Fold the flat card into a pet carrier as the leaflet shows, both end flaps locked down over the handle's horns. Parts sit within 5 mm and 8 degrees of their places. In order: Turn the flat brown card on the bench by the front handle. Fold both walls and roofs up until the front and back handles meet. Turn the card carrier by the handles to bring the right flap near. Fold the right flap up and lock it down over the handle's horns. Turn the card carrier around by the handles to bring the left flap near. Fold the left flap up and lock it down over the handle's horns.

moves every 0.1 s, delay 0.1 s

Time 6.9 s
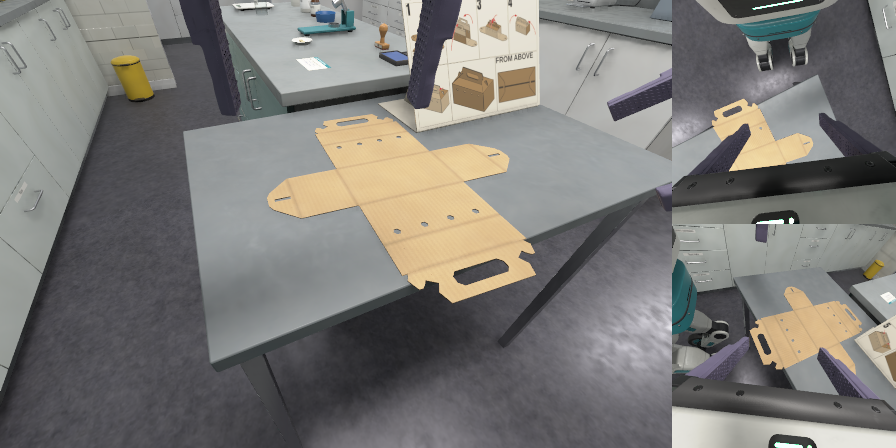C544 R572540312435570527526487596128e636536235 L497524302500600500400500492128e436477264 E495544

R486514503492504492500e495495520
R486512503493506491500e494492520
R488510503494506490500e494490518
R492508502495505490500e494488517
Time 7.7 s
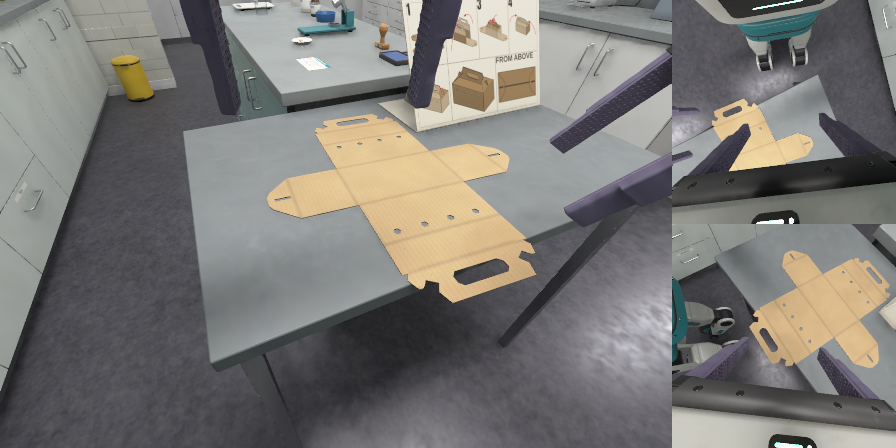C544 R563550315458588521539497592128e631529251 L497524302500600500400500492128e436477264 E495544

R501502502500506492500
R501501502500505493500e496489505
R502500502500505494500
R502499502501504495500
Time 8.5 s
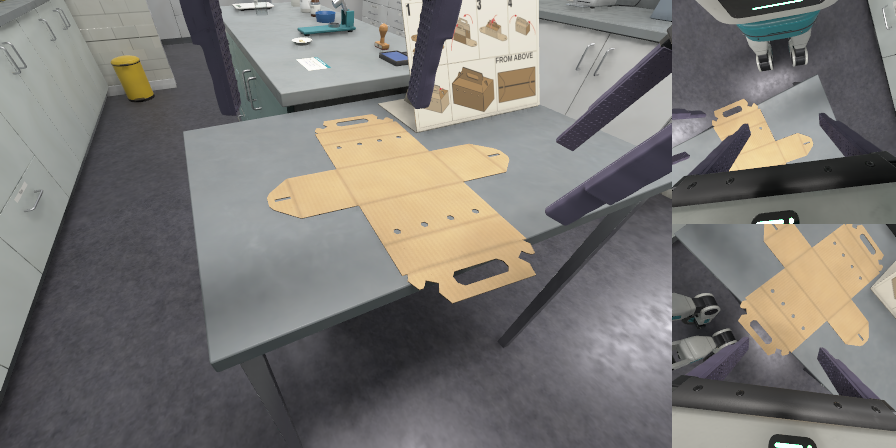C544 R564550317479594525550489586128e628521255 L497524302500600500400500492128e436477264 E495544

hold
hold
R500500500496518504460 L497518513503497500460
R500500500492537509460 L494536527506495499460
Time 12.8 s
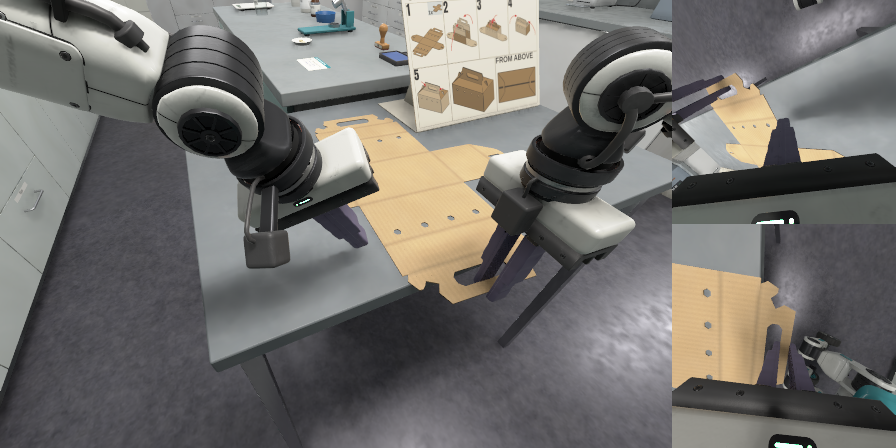C544 R552588304500600500532500405016e619517270 L508577317542585533411545498000e415489272 E495544

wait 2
R500490500
R502482499500499500500
R510486498500492500500
R519496498500485500500e512505485
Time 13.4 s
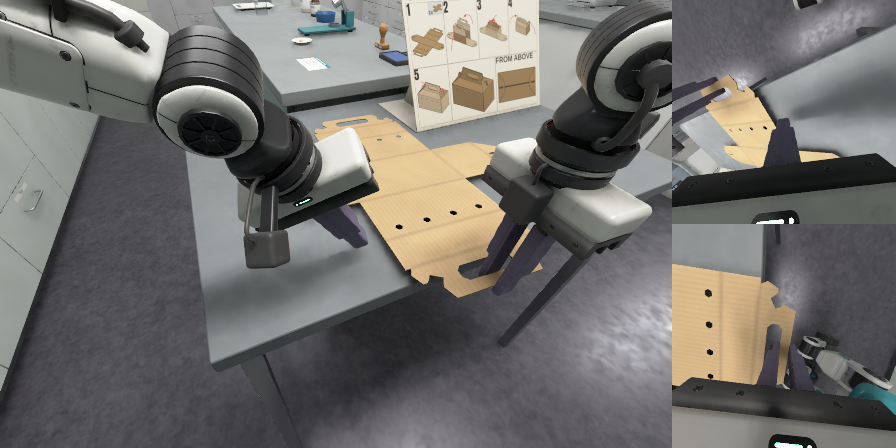C544 R552583304500600500534500406016e619516270 L508577317542585533411545498000e415489272 E495544

R522500499500482500500
R522500501500482499500
R520500504500482499500
R518500507500482500500
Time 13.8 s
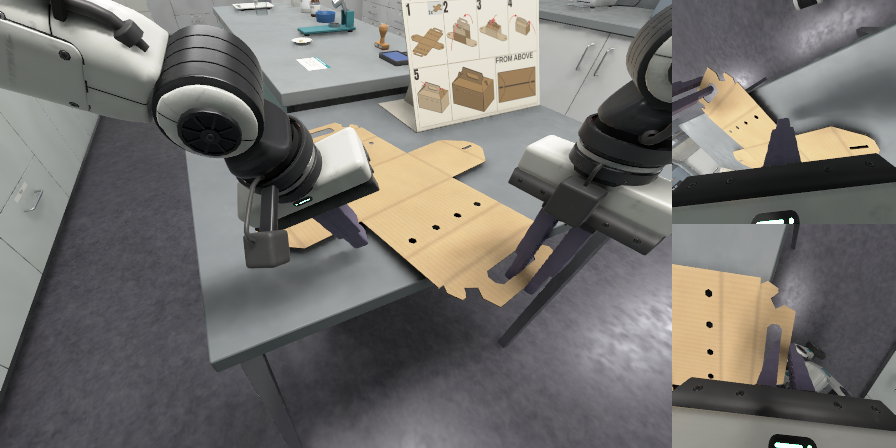C543 R562583303500600500558499419016e624519263 L508577317542585532411545498000e415489272 E495544

R516500509500482500500
R514500510501482500500
R511500513501482500500
R509500515501482500500
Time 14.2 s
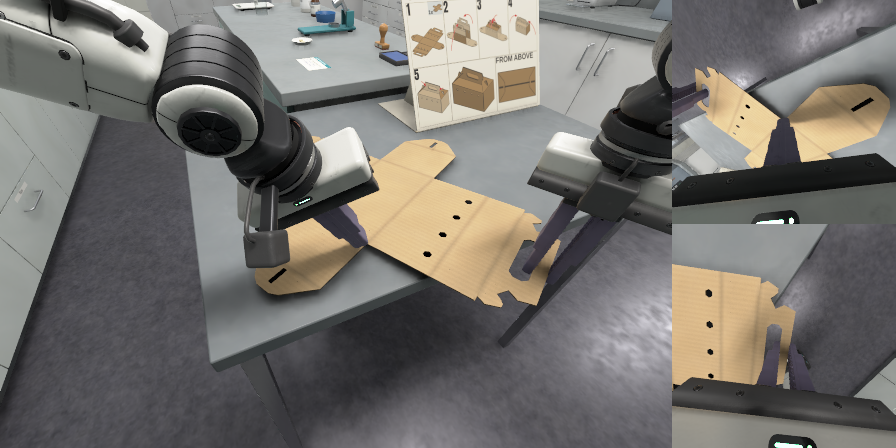C544 R569583307500600500579500438016e626522260 L508577317542585533411545498000e415489271 E495544

R506500517501482499500
R504500518500482499500e494495509
R501500520500481500500e493494510
R498499521501481500500e492495511
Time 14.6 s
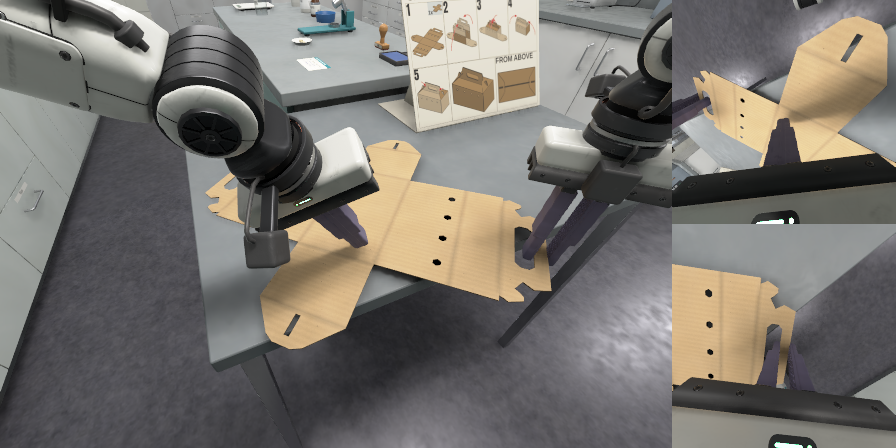C544 R571583315501600499593499463016e625522263 L508577317542585533411545498000e415489271 E495544

R495500521501482500500e490496514
R492500522501482500500e488496516 L500501500
R489500522500482500500e486494517 L500510500
R487500521500483500500 L500518500
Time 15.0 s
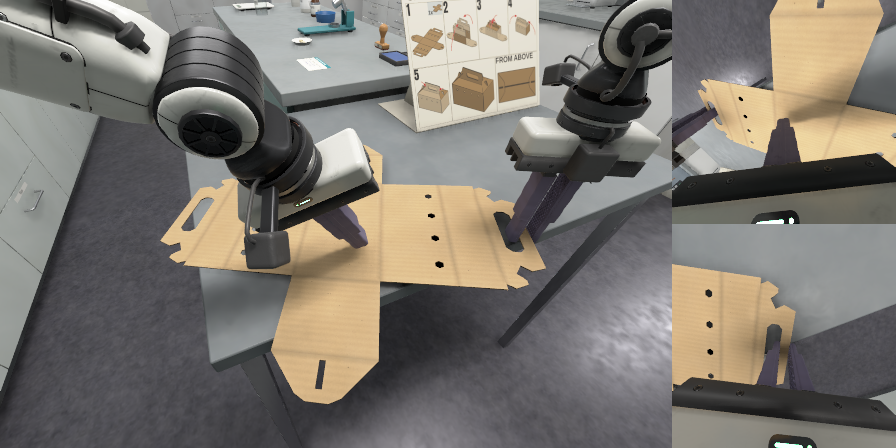C543 R569583325501600500600499490016e620519269 L508577317542585533411545498000e415489272 E495544

R491500513501490500500 L500518500
R497500504 L500513499
L500507499
R500500500500499501500 L500505499499500500500
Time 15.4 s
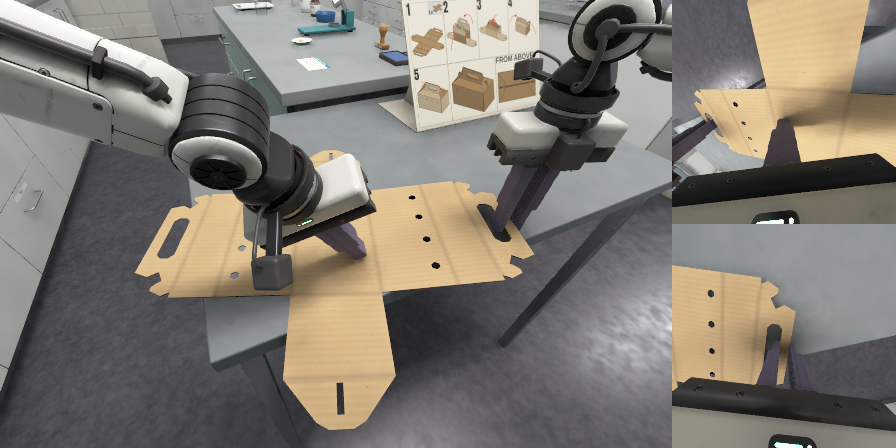C543 R566583329501600500600499502016e616518274 L508583318542584533411545498000e417490273 E495544

hold
hold
R500499500500499496500 L500502499
R500496500500498490500 L500500499
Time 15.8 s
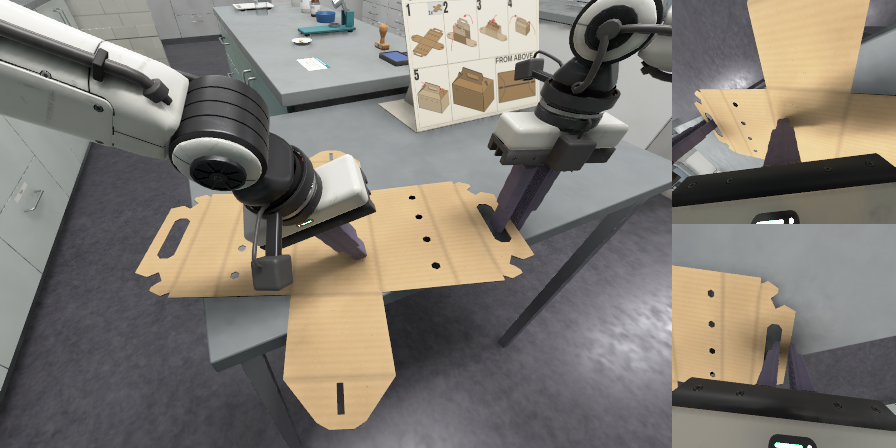C543 R566583329501600500600499503016e616518274 L508583317542585533411546498000e417490274 E495544

R498485500500498486500 L500500499
R496474499501499484500 L500500500
R494469499501499483500
R492468500500499483500e464470513
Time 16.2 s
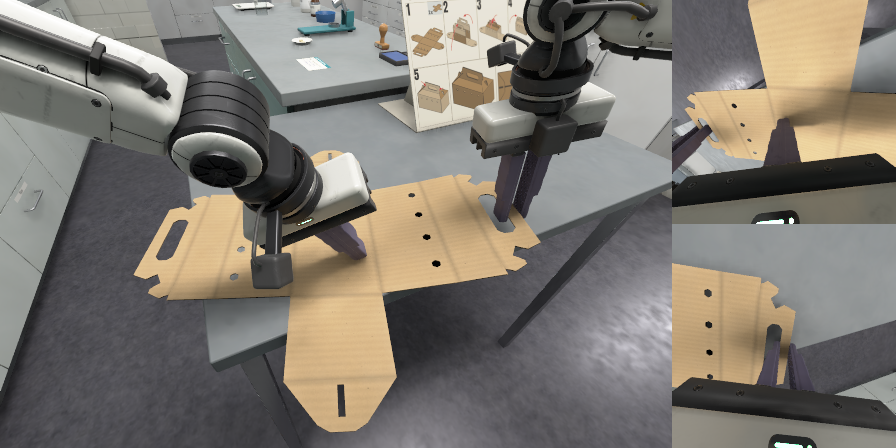C544 R565575329524597501597476503016e608512280 L508583317542585532411545497000e417490273 E495544

R490470499500499483500e459464508
R488470499501499483500e455464504
R486471499501499483500e453469503
R485472499500499483500e450473501
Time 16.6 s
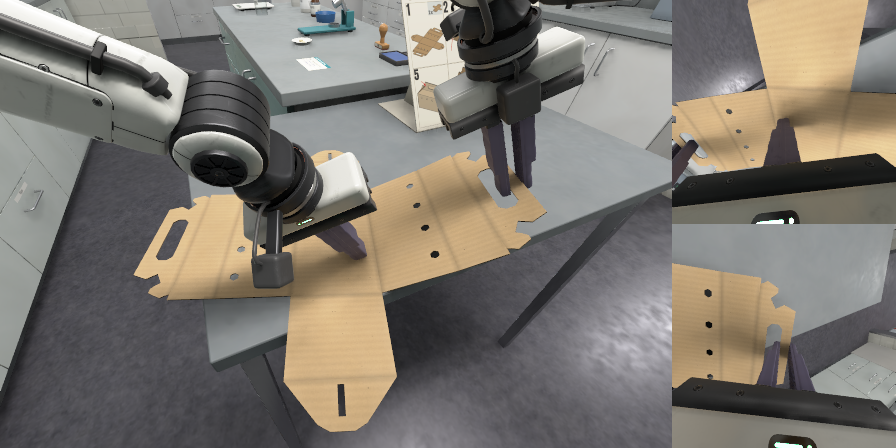C543 R560562329549587502587451503016e591498284 L508583317542585532411545497000e417490274 E495544

R483473499500499484500e448477499
R481474499501499483500e446481497
R479476499501499483500e445487497
R481480499500500485519e450491494
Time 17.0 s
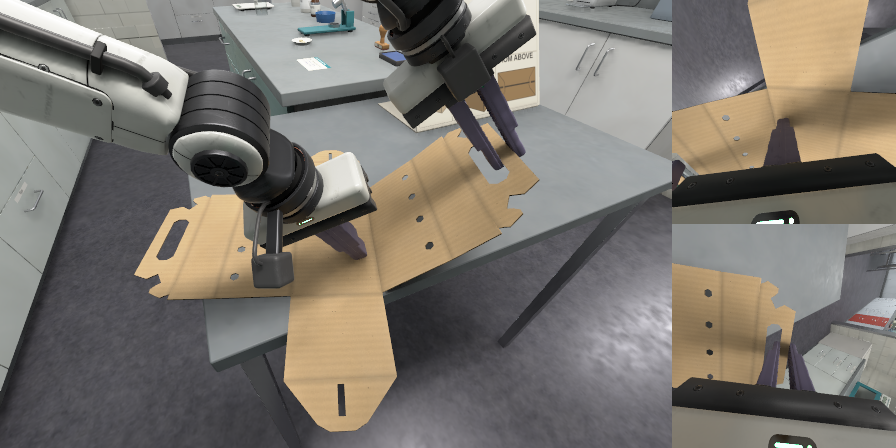C543 R553550329570571502571430502016e568487284 L508583317542585532411545497000e417490274 E495544

R496496500500500497500e486494494
R513513501500499510500e526496496
R521522501499499517500e545499497
R517521501499500516500e542502496
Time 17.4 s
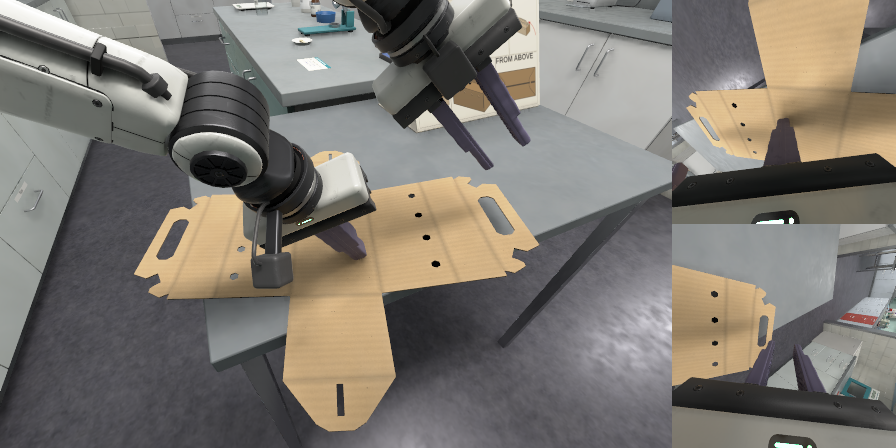C543 R553550329570572502572430502035e561485282 L507583317542585532411545497000e416490274 E495544

R503505501499500510500
R489491499500500505500 L498498500500500500530
R474492495502500508500 L486484500498500503500
R465500491504500514466 L473470500496501506500
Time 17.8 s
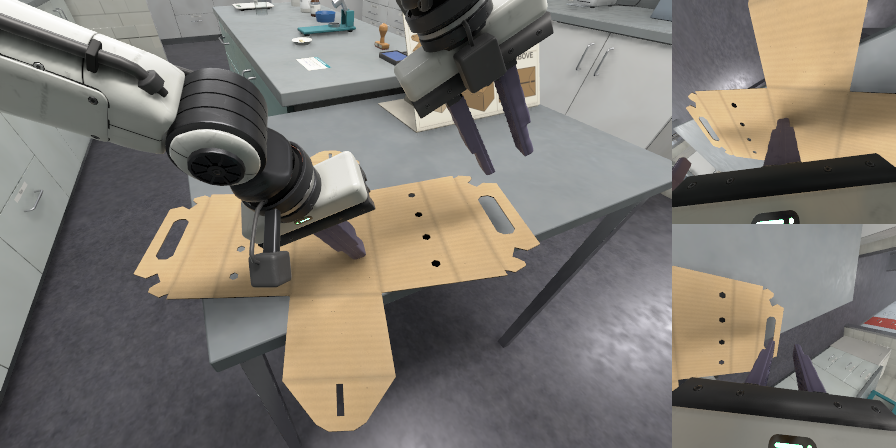C544 R550551328556583503583444502035e571484280 L505580317540586531410543497000e414490272 E495544

R461505489505500518500 L464469500495501507500e471501486
R459505489504499519500 L457478502494501507500e473502486
R459505489504499519500 L452487504494502508500e475506488
R459505489504500518500 L449493505494502508500e477508490
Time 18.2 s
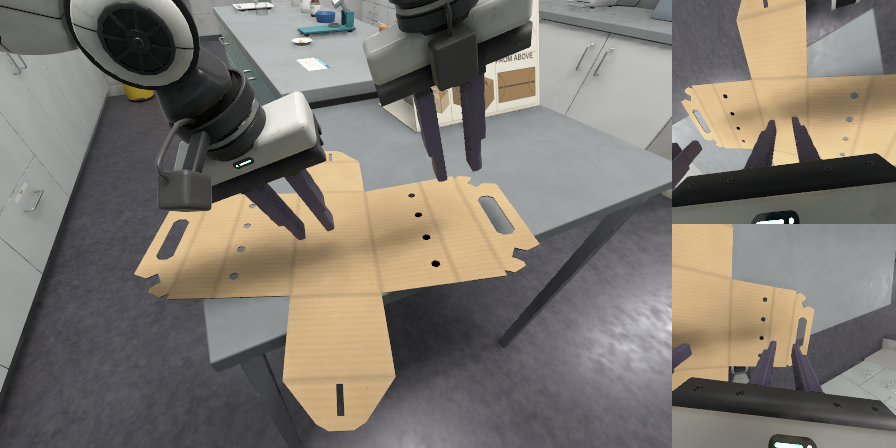C543 R535553324535593509594465500018e574483278 L489571318533591524406535496030e404491268 E495544

R459505489504500518500 L449496506495501508500e479508491
R459506490504500519500 L448497507495501508500e482507491
R460510491505499519500 L448497507494501508500e486506492
R462514492505499519500 L449496506494501508500e488505493
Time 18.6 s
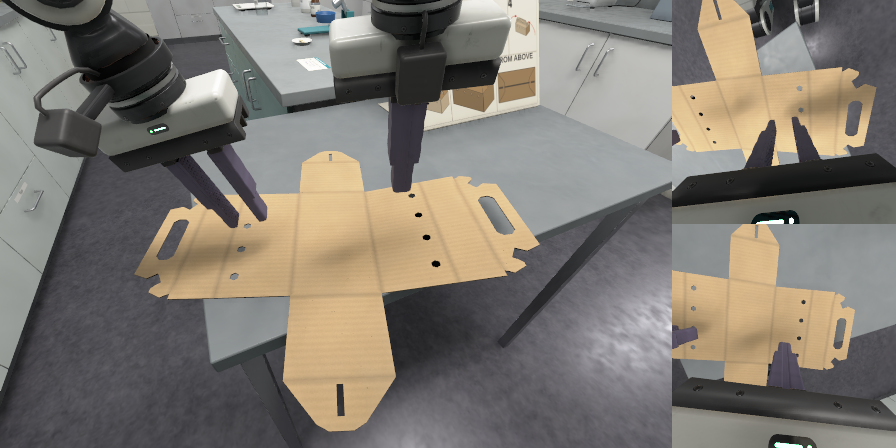C543 R517556319508598516600492499000e578483277 L467569321523596516403524496030e394495264 E495544

R464518494504500519500 L449496506495501508500e490504494
R466522495504500519500 L449497506495501508500e492504495
R469526497505499518500 L449500506495501508500e494504497
R472528499505499518500 L452506506495501508500
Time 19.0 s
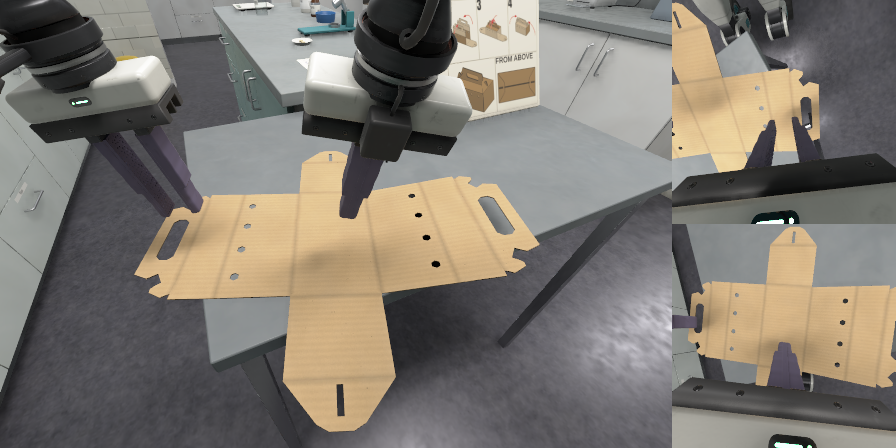C544 R501565317481595524598520500000e583486278 L444567323512599508401512496030e389497260 E495544

R475529500504499519500 L466523504495501509500
R478528500504499518500 L481536502495500508500
R487518500503500511500 L492526501497500505500
R495506499501500504500 L497509500
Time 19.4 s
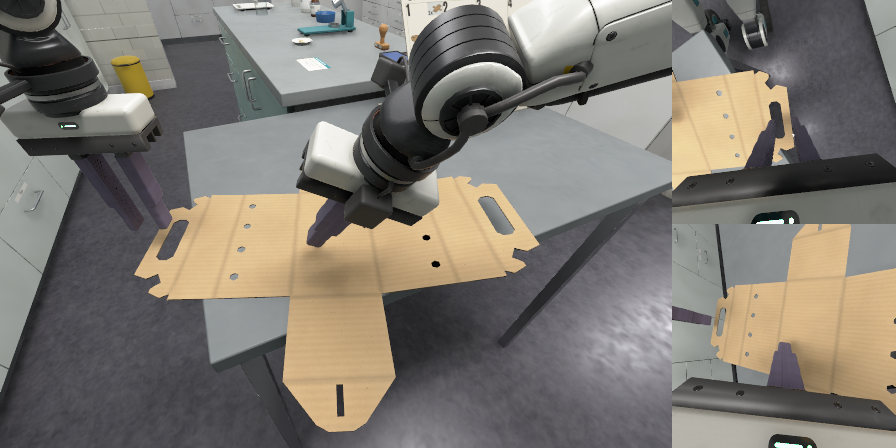C544 R491577317457586529590544503000e588492281 L431578325501600500400501497030e388501263 E495544

hold
hold
hold
hold
R500504500 L500511501
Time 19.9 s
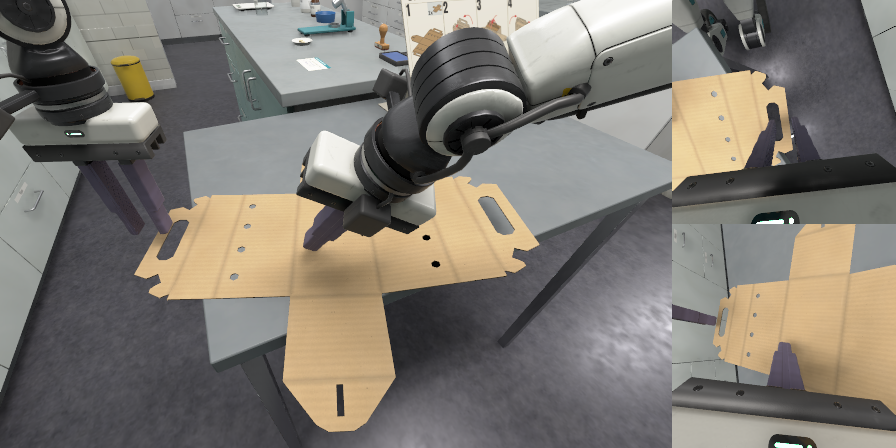C544 R490577317456585530589545503000e588493281 L431578325500600500400500497030e388502264 E495544

R500508501 L500521503500501500500
R500510501e495500501 L499519502
R499509500 L500510501
R500508500 L500507499
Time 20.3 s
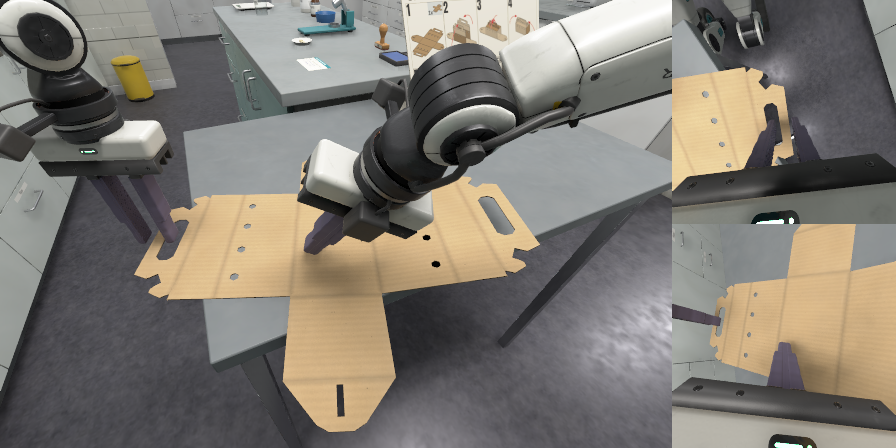C544 R490580317456585530589545503000e587493282 L431584326500600500400500498030e388504265 E495544

R500509501 L500506500e497507502
L500504500
hold
hold
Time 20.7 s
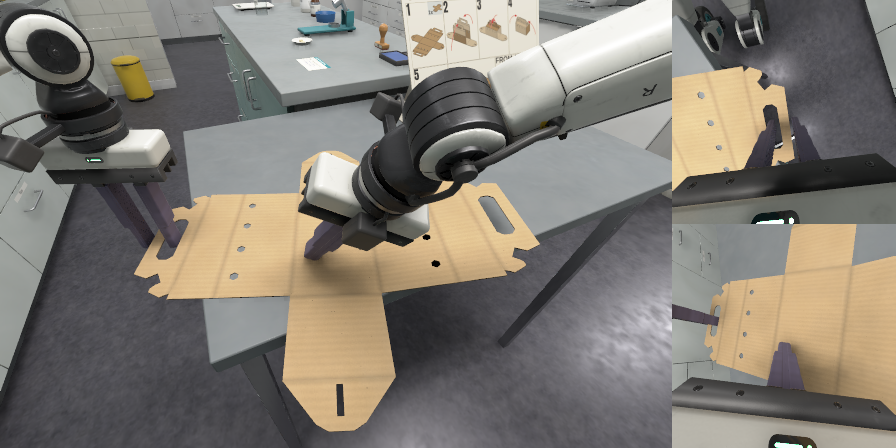C544 R490583317456585530589545503000e586493283 L431587326500600500400500498030e387507266 E495544

R500501500 L499500500500500500470
hold
hold
hold
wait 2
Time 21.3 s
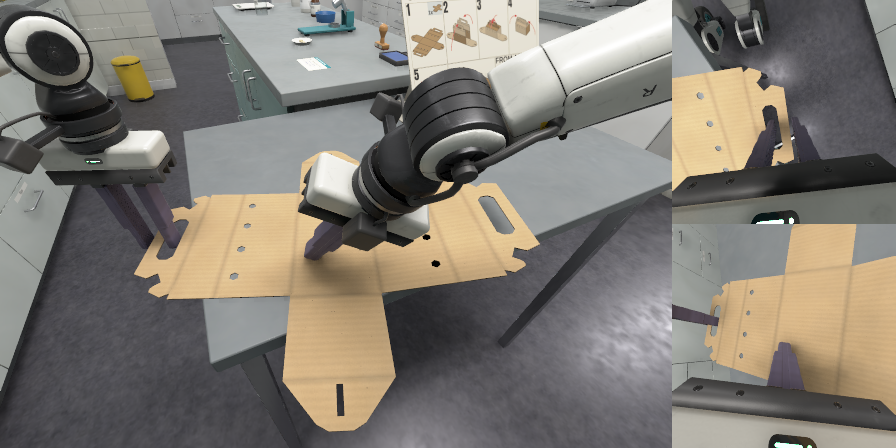C543 R490583317456585530589545503000e586493283 L431587325500600500400500498030e387507266 E495544

hold
hold
hold
hold
L501490500500500505500
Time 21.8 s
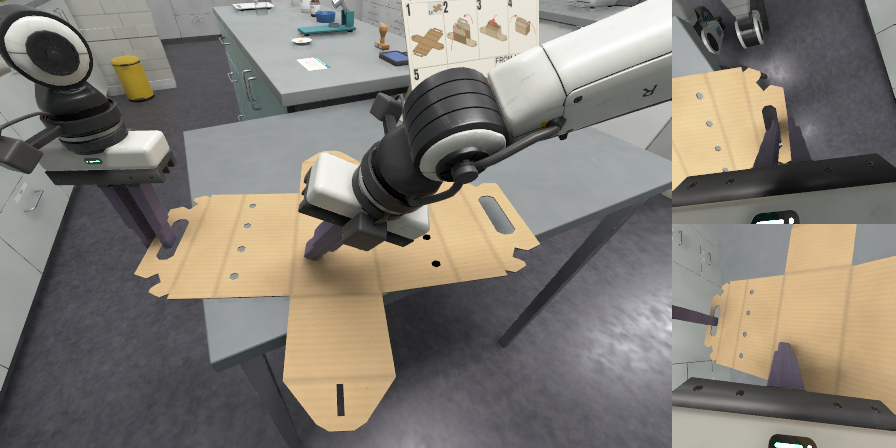C543 R490583317456585530589545503000e586493283 L431587325500600500400500498015e387507266 E495544

L501480501500500510500
L503473501500500514500
L504469500500500516500
L507468500500500517500
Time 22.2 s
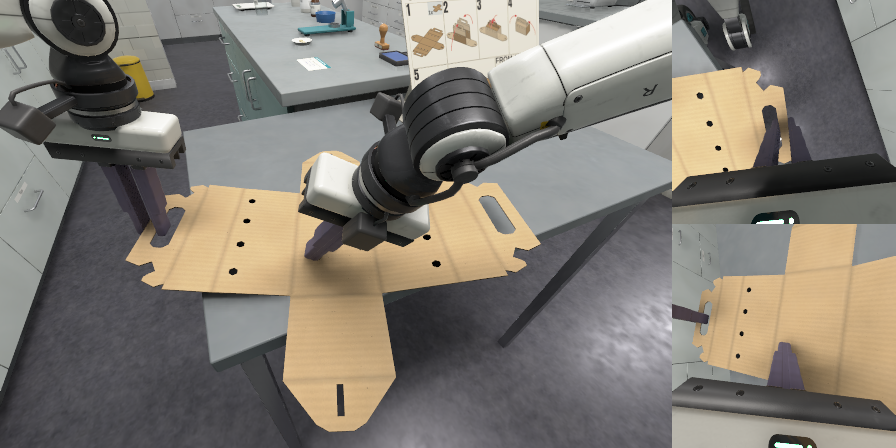C544 R490583317456585530589545503000e586493283 L431578326483599500401483498015e394501268 E495544

L509469501499500517500e539478509
L511470501499500517500e542480509
L512470501500500517500e542484508
L514471501500500517500e543488508
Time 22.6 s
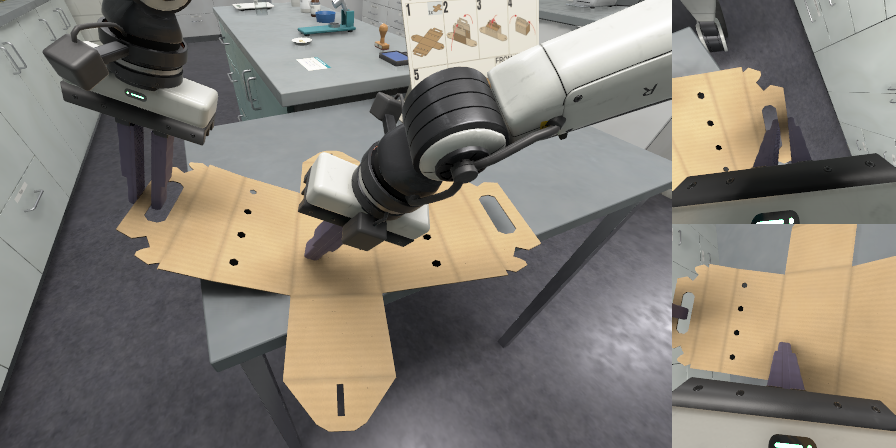C543 R490583317456585530589545503000e586493283 L436562326454589499411454498015e415490273 E495544

L515473501499500517500e545492507
L518474501500500517500
L519474501500500517500
L521476501499500517500
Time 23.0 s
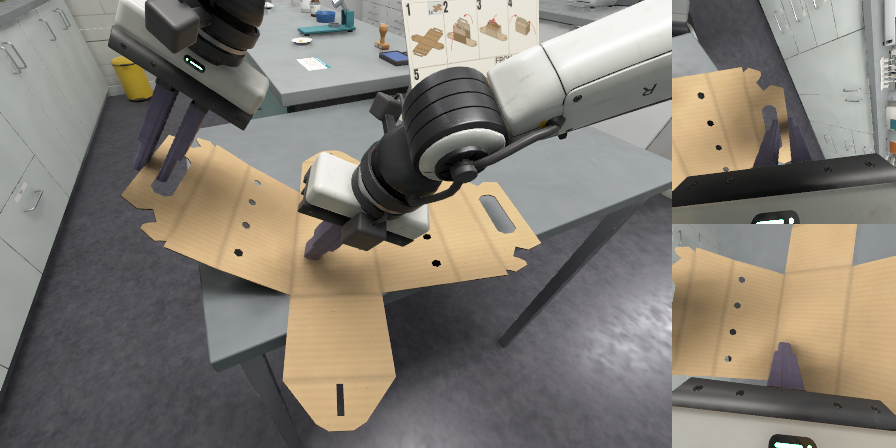C544 R490583317456585530589545503000e586493283 L443552326435576498424435498015e430488275 E495544

L519481501500500515519e545502500
L504497500500500503500e513496496
L487512499500500490500
L479521499501500483500
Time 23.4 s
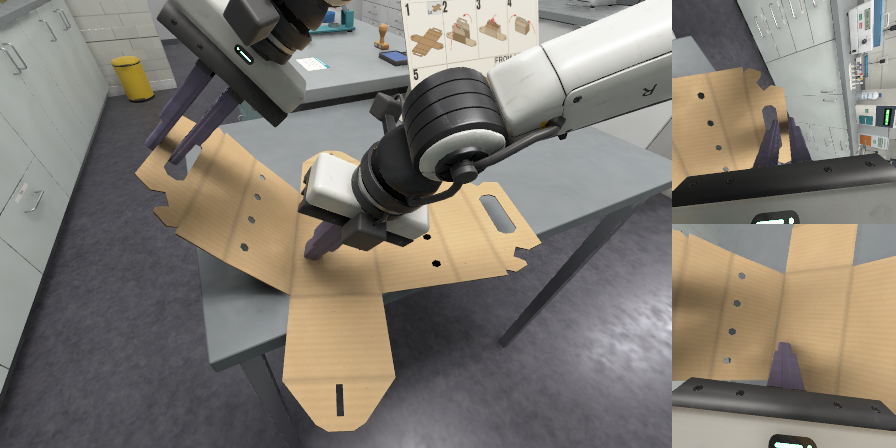C543 R490583317456585530589545503000e585493283 L447547326426567498433426499017e445489276 E495544

L483521500501500484500
L495507500500500490500
R501498500 L505493500500500495500
R505484500499499502500 L502492496503499493500
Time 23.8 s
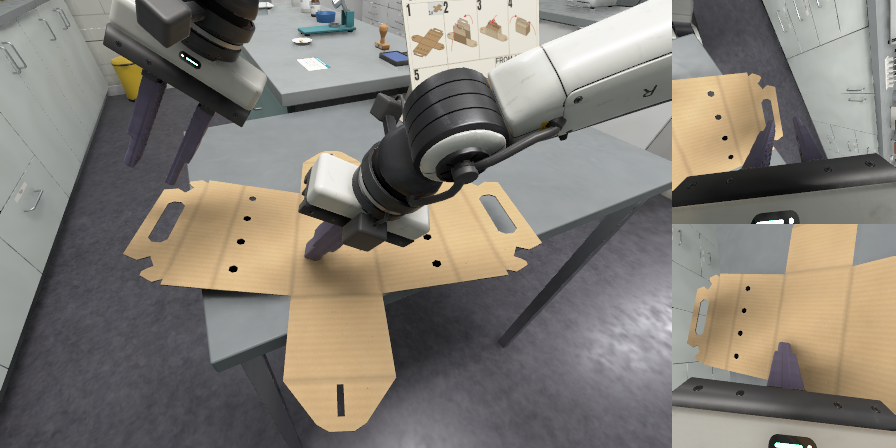C544 R490583317456585530589545503000e586493283 L442553326440580499420440498034e430487274 E495544

R510470500498499504500 L493499492505499487500
R515464501497498505500 L489502490505499484500e456493479
R520467503497497505500 L489502490505499483500e456496477
R526473506497498505500 L490502491506499483500e455501475
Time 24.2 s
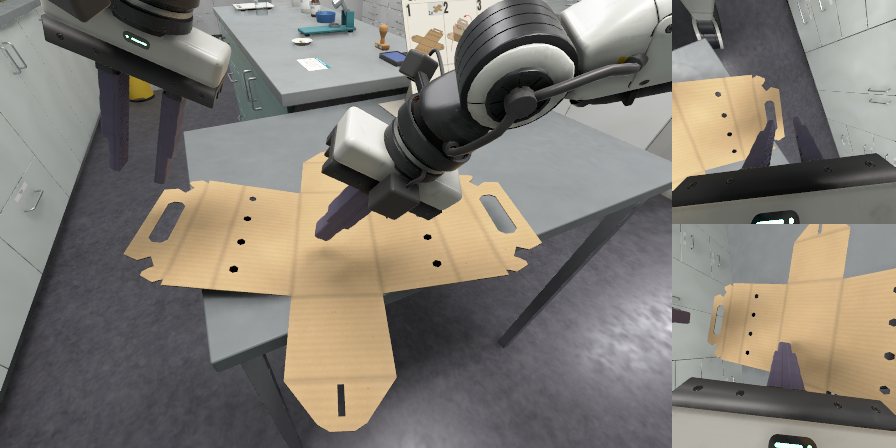C543 R495571317451583526586550504000e596495279 L439552323457590504410457494034e418484268 E495544

R530480508497498505540 L490502490506499483514
R533487509497498504540 L490501490505499484500
R535493511497498504540 L490501491505499484500
R535496511497497505540 L489501491505500483500
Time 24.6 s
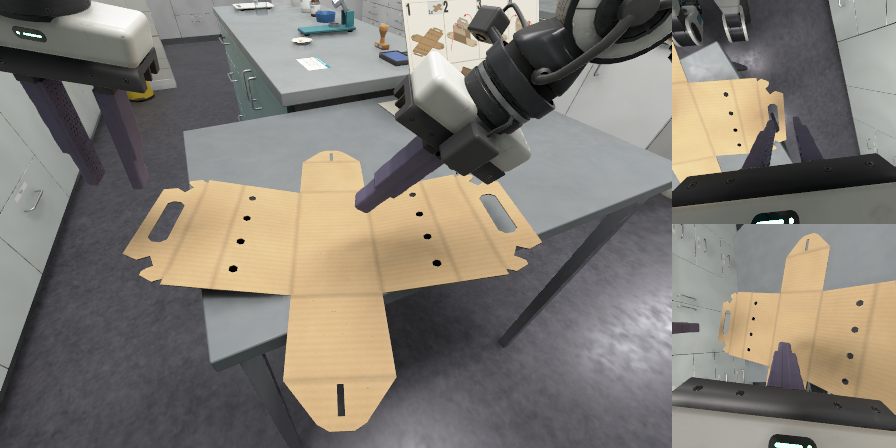C544 R509562321444580521582557504000e611505272 L435552318481597512402482490034e398486257 E495544

R535498512497497505540 L489500491506500483500
R536499512497498504529 L490500490506499484500
R536499512497498504500e514515487 L490501490505499484500
R536498512497498504500 L490502491505499484500
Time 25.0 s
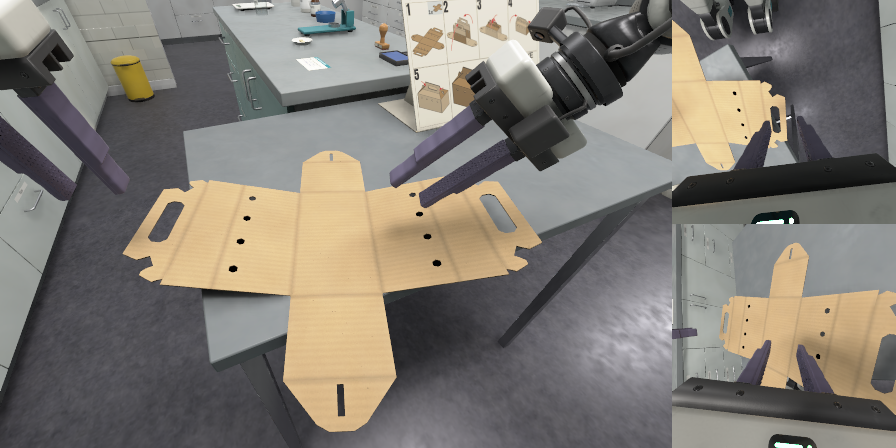C544 R527562326436576514577564504048e623517264 L429553314509597522401512489048e376500242 E495544

R536498512497498504500 L490503491505499484500
R536499511497498505500 L491506491505499484500
R536498512498498505500 L493509492506499483500
R536498512498498504500 L495512494506499484500
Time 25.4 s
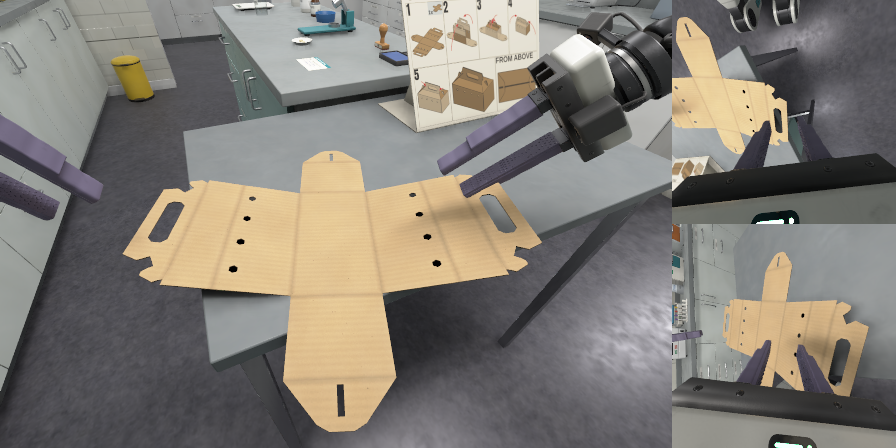C544 R541561330431572510572569504048e626522261 L426555310530591529407534489048e367512232 E495544

R535498512497498504500 L497513495505499484500
R536498512497498504500 L500514497505500484500
R536499511497498504500e498500504 L502516499506500484500
R535502511497498504500 L504516500506499483500
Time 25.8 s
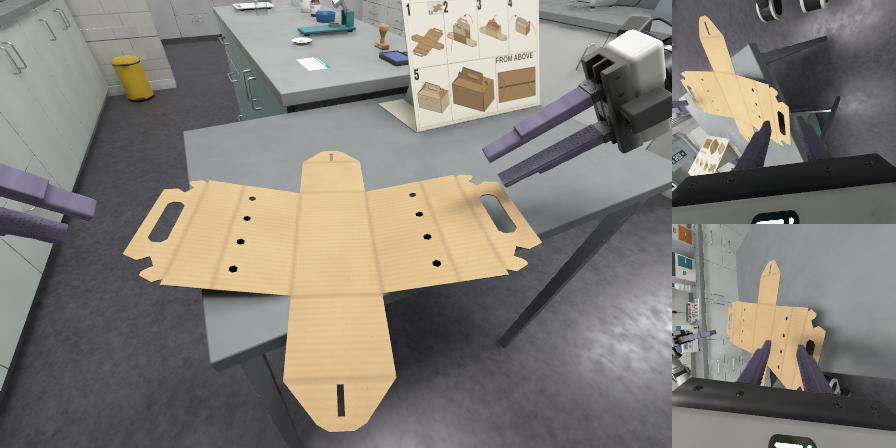C544 R557560335426567505567574503048e627525260 L425560309551578537418557493048e361530221 E495544

R532506511497498504500 L505515500505499483500
R522519508497497505500 L505515501505500484500
R511528504498498504500 L505514501505500485500
R504521501499499502500 L503508501503499491500
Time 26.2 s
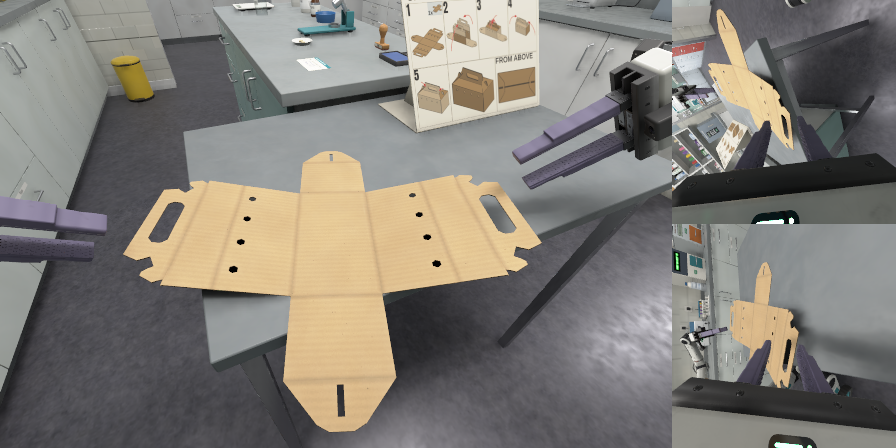C544 R569566339421561499561579502048e625527265 L427567309568559543435576498048e361543211 E495544

R501507500 L500502500501499497500
hold
R500500500 L500501500
R498501500 L501501501
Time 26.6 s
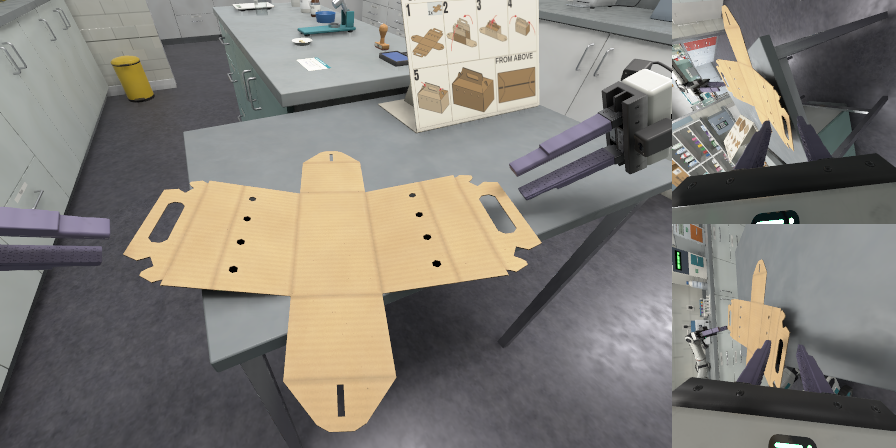C544 R570569339420560498560580502048e625529265 L428569309571554544440580498048e362547207 E495544

R490505499 L506504503
R481509498 L511508506
R478513498 L514510508
R480514499 L514510509
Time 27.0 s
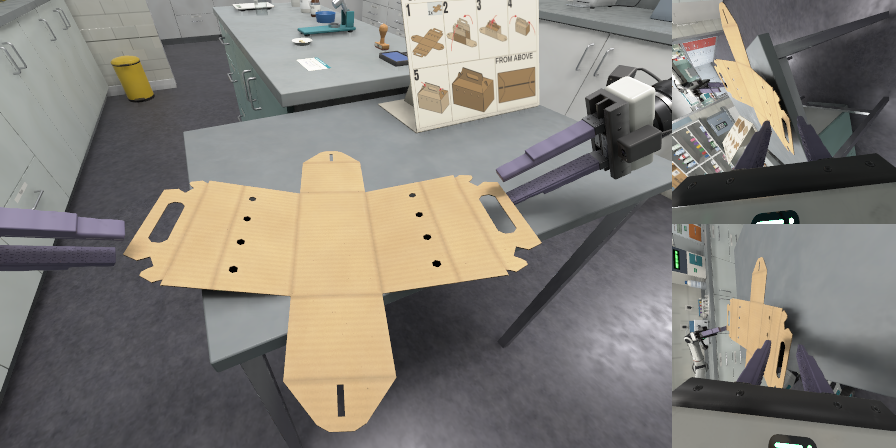C544 R564572339420561498561580502048e625529265 L431571311571555544440580498048e361545209 E495544

R488509499 L513511509
L512510508
L508506504
R501500500
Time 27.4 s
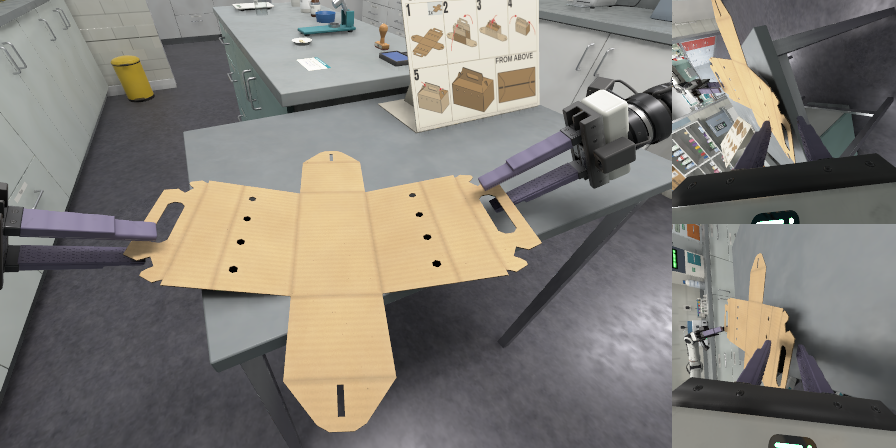C544 R560575338420561498561580502048e625530266 L437575314571555544440580498048e361540214 E495544

hold
R500500500500500500460 L500499500500501500460
R500500500500500500460 L500499500500501500460
R500500500500500500460 L500500500500500500460
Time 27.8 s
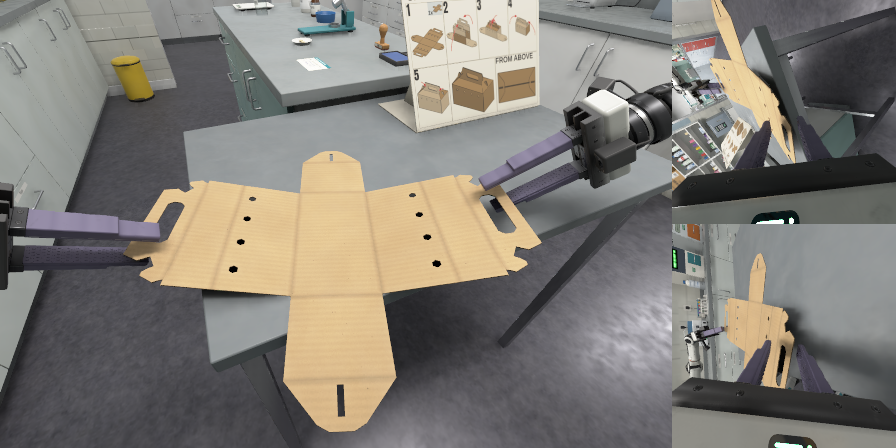C544 R560575338420561498560580502048e625530266 L437575314572555543440580499048e361540215 E495544

R500500500500500500460 L500500500500500500460
R500500500500500500475 L500500500500500500475
hold
hold
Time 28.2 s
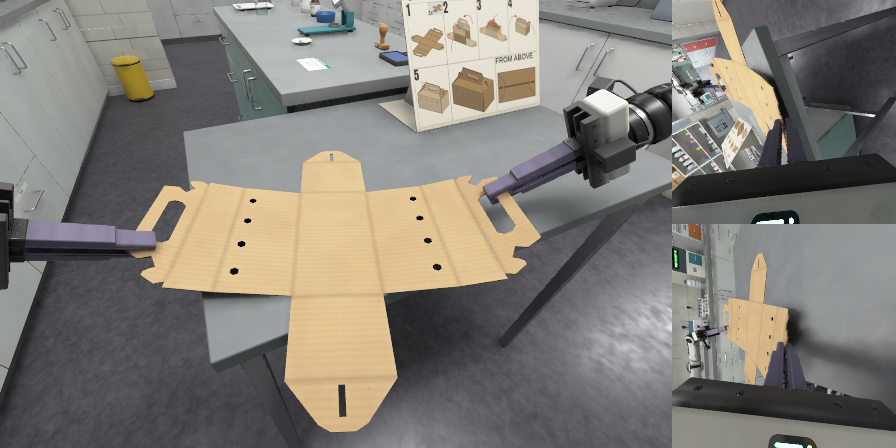C544 R559575338420560498560580502002e625530266 L437575314572554543440580499006e361539215 E495544

hold
hold
hold
R499490501500501492500 L501489501500500508500
R495479501500501484500 L505478501500500516500
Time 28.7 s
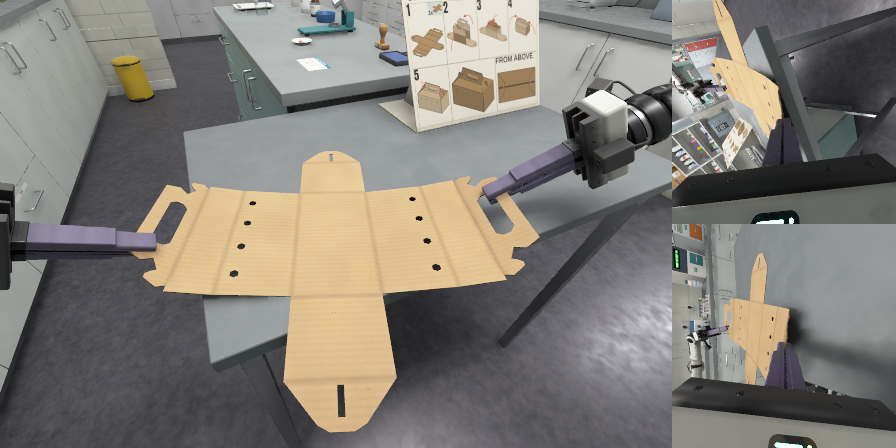C544 R559575338420560498560580502002e625531266 L438575314572554543441580499001e361540215 E495544

R492474500501500481500 L509474500499499519500
R490476500501500482500 L510475501499500518500
R488476500501500482500 L512476501499500517500
R486476500501500482500 L515477501500500517500
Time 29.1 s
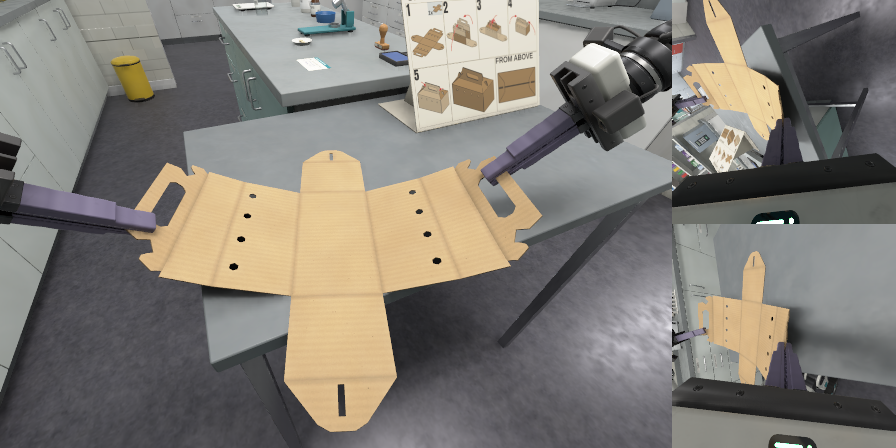C544 R556565338437577499577563502002e622521268 L441565314556570543423563498001e361529224 E495544

R484477500500500483500 L517477500500500518500
R482479499500500483500 L518477501499500517500
R481480499501500483500e469468513 L519479501499500517500
R479480499501500483500e465468512 L520481501500500517500
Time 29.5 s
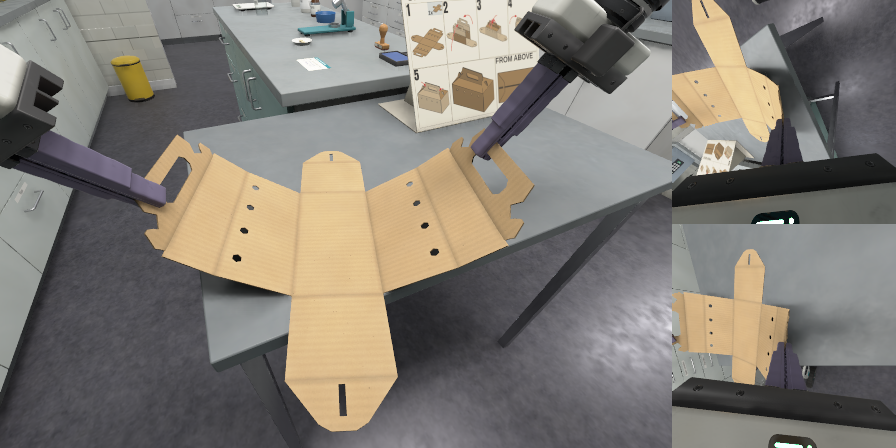C544 R549555338460592499591540502002e611509275 L448555315536583543409540498001e369510236 E495544

R478482499501500483500e461471512 L522482501500501517500
R477484499501500483500 L524483501499500516500
R475484499501499484500 L526484501500500516500
R472486500501499484500 L527486501500500517500
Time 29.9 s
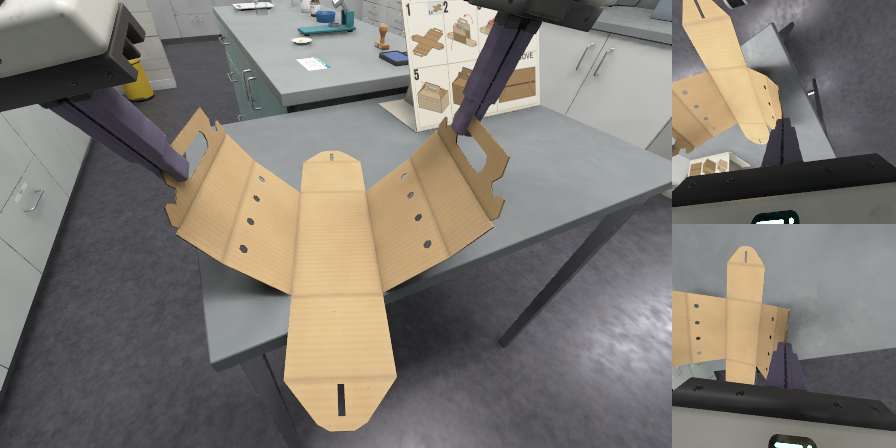C544 R540546338485599500599515502002e594496280 L458546315513590542401515497001e385490246 E495544

R470487499501500483500 L530487502499501517500
R468489499501500483500 L531489502499501517500
R466491500501499483500 L533492501500500516500
R467494499501499485500 L533494501500500515500
